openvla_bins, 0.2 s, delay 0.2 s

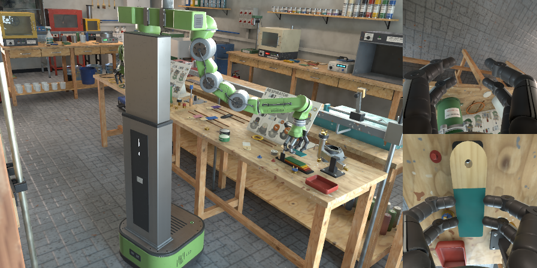R 474 92 1701, -4 93 37, 82 -18 54, 37, tips 18 -27 131, 18 27 130, -18 27 130, -18 -26 130. L -553 -353 2347, -21 78 59, -78 -50 38, 44, tips 18 30 146, 18 -30 146, -18 -30 147, -18 30 146. Base. Camera 1574, 5 -93 -37

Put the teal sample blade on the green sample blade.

128 128 128 128 128 128 46 128 128 128 128 128 128 128 128 128 128 128 128 128 128 128 128 128 128 89 128 128 128 128 128 128 128 128 128 128 128 128 128 128 128
